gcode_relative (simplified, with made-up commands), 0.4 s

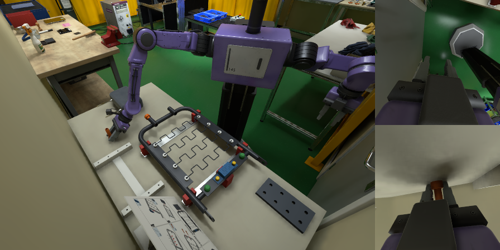R 530 -616 20, 58 -49 -65, 65 76 0, 28. L 341 351 251, 0 0 -100, -50 -87 0, 40. Base. Camera 979 -17 750, -65 -22 -73, -31 95 -2

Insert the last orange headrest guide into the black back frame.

T1 G91 G1 X-6.6 Y4.5 Z25.4 A1.6 B2.1 C2.8 S0.0
